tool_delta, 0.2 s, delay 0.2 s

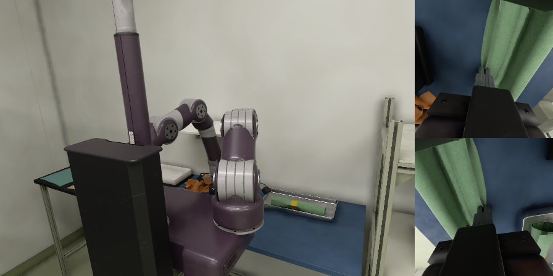R 140 646 1059, 0 100 1, 52 -1 85, 2. L 17 646 1130, 1 100 1, -51 1 -86, 2. Base. Camera 1480, -2 27 96, 100 6 0

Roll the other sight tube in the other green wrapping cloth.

R500498494500500500500 L500501495499500500501 B500500500
